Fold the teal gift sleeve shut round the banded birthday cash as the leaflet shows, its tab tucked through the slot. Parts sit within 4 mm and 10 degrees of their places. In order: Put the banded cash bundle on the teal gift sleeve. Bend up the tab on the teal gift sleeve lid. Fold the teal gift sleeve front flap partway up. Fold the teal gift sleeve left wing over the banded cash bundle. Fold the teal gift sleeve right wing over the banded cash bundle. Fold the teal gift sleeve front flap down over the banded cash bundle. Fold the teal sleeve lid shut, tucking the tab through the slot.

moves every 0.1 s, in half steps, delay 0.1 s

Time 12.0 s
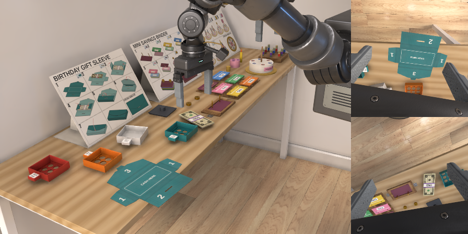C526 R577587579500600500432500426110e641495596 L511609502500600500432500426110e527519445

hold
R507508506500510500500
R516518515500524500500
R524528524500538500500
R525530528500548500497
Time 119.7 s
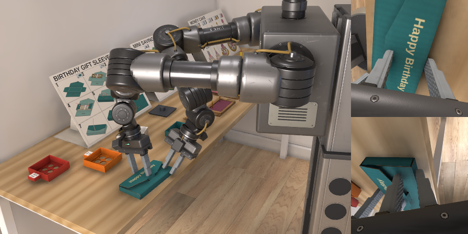C526 R488680520450586488575536445021e492587570 L468679515518598487421522557049e468577473

L500504500507500510500
L500504500508500509500
L500504500508500509500
L500504500508500509500
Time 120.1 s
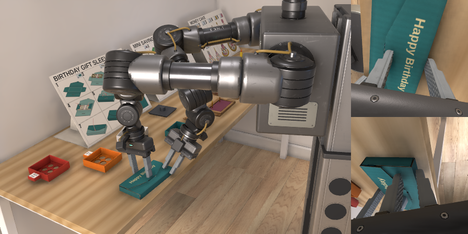C526 R488680520450586488575536445021e492587570 L468680514510599492419513558049e467577469

hold
hold
hold
R504496499 L498488501500500500505
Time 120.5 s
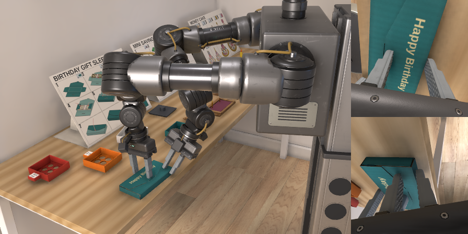C526 R488680520450586488575536445021e492587570 L468680514507600495419509558049e467577467

R506476500498500493513 L496470501500500500511
R517456507497500489500 L489450488
R527444514496500484534e495446532 L487442473501500502506
R539446524495500480500e495446544 L481440451503500505500
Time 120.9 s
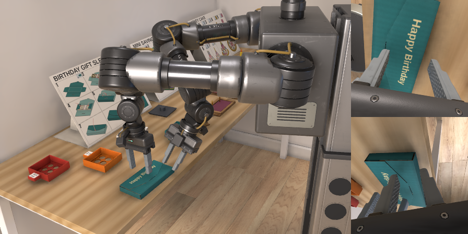C526 R491673522456589487577530444047e491581574 L466672512506600495419508558066e467571464

R540452526494500477523e498456558 L477446437505500506504
R540460528492502477500e501462563 L478456439
R534464527494500477500e503472563 L482466453503500503500
R524478517496500484500e503480540 L491480474
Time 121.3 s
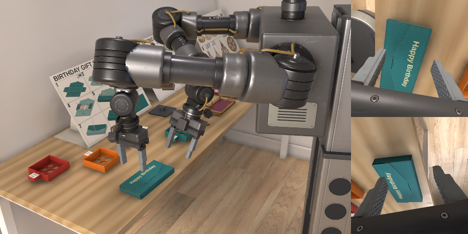C526 R498665527469594483580516443070e491573585 L462663501503600498419504558070e467563450

Re501494517
L501500498
hold
hold
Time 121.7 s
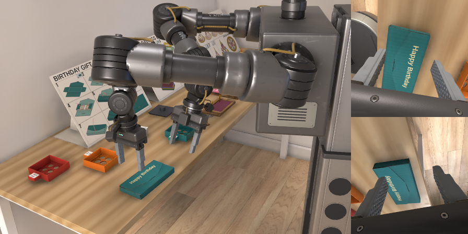C526 R500663528472594482581513443070e491572587 L462662500503600498419503558070e467563448

hold
hold
L501498502
R500500500
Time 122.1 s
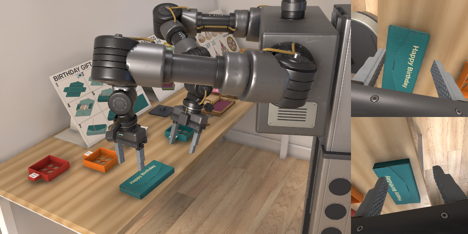C526 R500663528472594482581513443070e491572587 L462662500503600498419503558070e467563449

hold
hold
hold
hold
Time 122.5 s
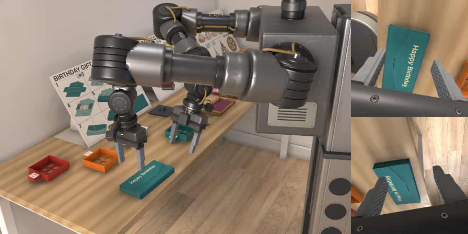C526 R500663528472594482581513443070e491572587 L462661500503600498419503558070e467562449

hold
hold
hold
hold
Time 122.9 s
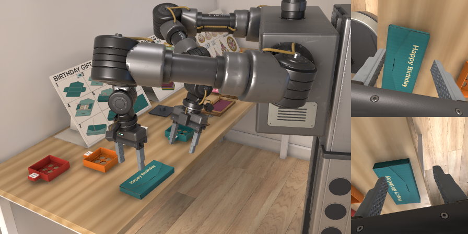C526 R500663528472594482581513443070e491572587 L462661500503600498419503558070e467562449

done
